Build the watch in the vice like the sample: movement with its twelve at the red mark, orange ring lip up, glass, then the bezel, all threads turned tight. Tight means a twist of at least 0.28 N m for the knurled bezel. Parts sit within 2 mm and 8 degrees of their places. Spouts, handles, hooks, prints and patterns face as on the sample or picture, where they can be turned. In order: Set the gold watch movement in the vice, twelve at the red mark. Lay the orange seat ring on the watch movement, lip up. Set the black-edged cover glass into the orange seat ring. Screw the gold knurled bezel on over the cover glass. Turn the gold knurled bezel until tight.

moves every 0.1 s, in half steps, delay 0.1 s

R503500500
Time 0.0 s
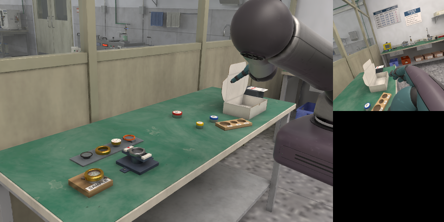C518 R572545512468552579581471552096t515488623i521606624m504606625r487607622l472604602e540501378

B505501506
B517502521
B533504539
B544506552
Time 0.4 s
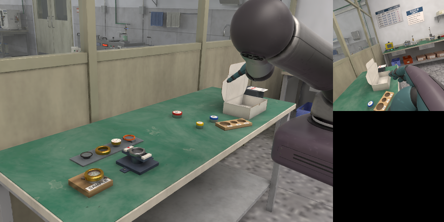C518 R565544512464551578578471555096t515488623i521606624m504606625r487607622l472604602e538501378

B548507556
B543507551
B531505537
B514502518
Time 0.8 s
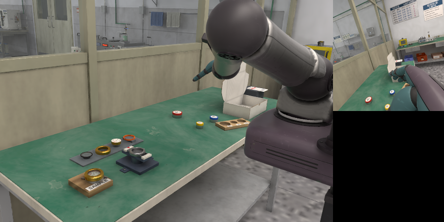C518 R532545516453552571568471567096t515488623i521606624m504606625r487607622l472604602e528501378

hold
hold
hold
hold
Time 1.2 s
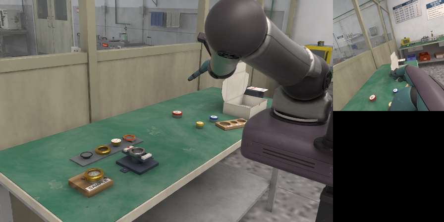C518 R533545515452552571568471567096t515488623i521606624m504606625r487607622l472604602e529501377

hold
hold
hold
hold
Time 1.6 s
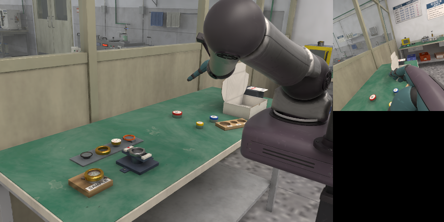C518 R532545516452552571568471567096t515488623i521606624m504606625r487607622l472604602e528501378

R503494501e501496497
R503482501e501484497
R503466501e501468497
R503450501e502454499
R503436501e505440497
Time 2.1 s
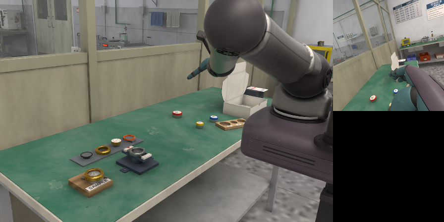C518 R532541516452552571568471567096t515488623i521606624m504606625r487607622l472604602e528496378

R503428501e508434497
R503432501e505436497
R503436501e503440498
R501442502e500444500
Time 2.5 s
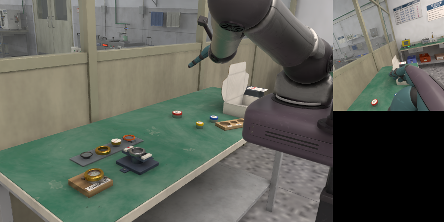C518 R532530516452552571568471567096t515488623i521606624m504606625r487607622l472604602e529485377

R501444502e499446498
R504444502e500446500
R504444502e501448497
R504446502e502448499
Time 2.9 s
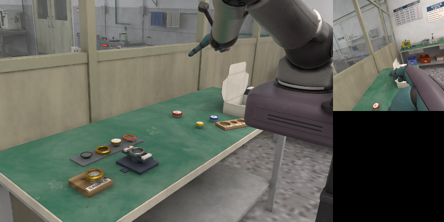C518 R532521516452552571568471567096t515488623i521606624m504606625r487607622l472604602e529476377

R503450501e501452497
R503448501e501452497
R503452501e499454498
R503460501e494460499
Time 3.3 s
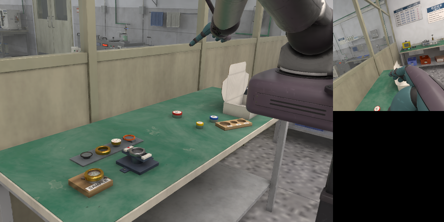C518 R532512516452552571568471567096t515488623i521606624m504606625r487607622l472604602e529468377

R503474501e494474499
hold
hold
hold
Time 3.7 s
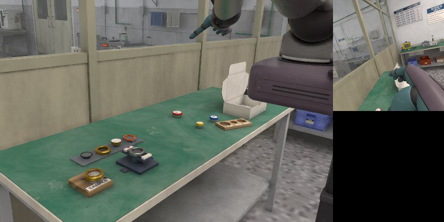C518 R532508516452552571568471567096t515488623i521606624m504606625r487607622l472604602e528465377

hold
Rm500497500
Ri498500500m500480498r500487501l500497502
Ri496500500m500453483r500460494l502476507
Ri495500500m502444459r502439468l506444494
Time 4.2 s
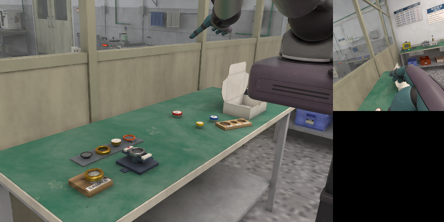C518 R532508516452552571568471567092t515488623i519606624m504583622r487590622l472598606e528464377

Rm502460454r503449451l507439465
Ri498500500m502484467r502475452l504461454
Rr501495473l502490464
Rm500499495l500500488
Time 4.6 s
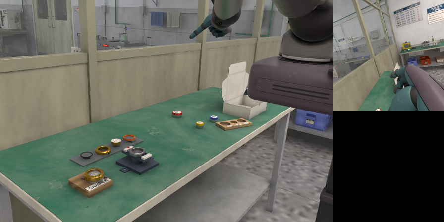C518 R532508516452552571568471567072t515488623i516605624m506544576r490540569l478538565e528464377

Rl501500498
R504502502m500500499l501500498
R503506505499500496500l501500498
R504514507498498489500
R505524511497496481500l500500499
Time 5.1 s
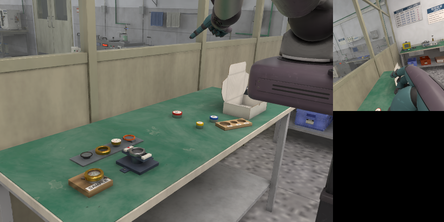C518 R532509516452552571568470567072t515488623i516605624m506544574r490540566l479538561e527465378

R506538513494494473500
R510550515491492465500e471496539
R512564518489490459500l500501499e463494549
R517576518486486451500e458492562
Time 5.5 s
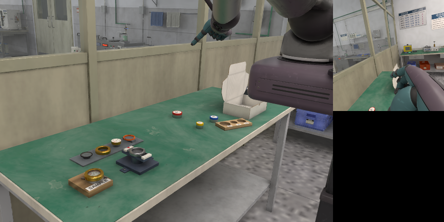C518 R533516518459562567560463571072t515488623i516605624m506544574r490540566l479538560e523464384

R520590518483484446500e453496573
R524602515480480441500e451496581
R528614510474476440500e450496594
R531624503470472438500e452494605
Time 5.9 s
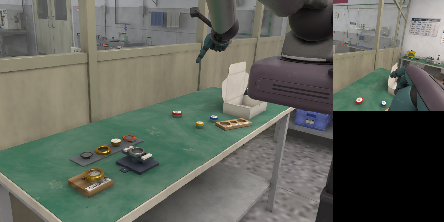C518 R536531520475578558540454579072t515488623i516605624m506544574r490540566l479539560e515464397

R532632493467468440500e456492614
R531638482464464443500e463492624
R529642471461460446500e469490637
R524642457458456451500e477490641
